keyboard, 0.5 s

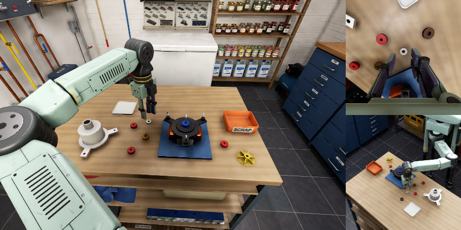R -105 412 503, 0 100 0, 54 0 84, 36. Base. Camera 474, 0 65 76, 100 0 0

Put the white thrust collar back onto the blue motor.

> f11
